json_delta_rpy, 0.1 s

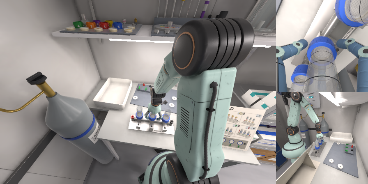R 319 -111 110, 0 0 -100, -82 57 0, 66, tips 0 -41 146, 36 21 147, -35 20 147. Base. Camera 40 170 724, 63 -35 -69, -48 -87 0

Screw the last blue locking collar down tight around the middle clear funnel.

{"arm": {"grip": 0.41, "thumb": {"thumb_x": 0.0, "thumb_y": 5.0, "thumb_z": 0.0}, "index": {"index_x": -4.5, "index_y": -2.5, "index_z": 0.0}, "middle": {"middle_x": 2.4, "middle_y": -1.0, "middle_z": 0.0}}}
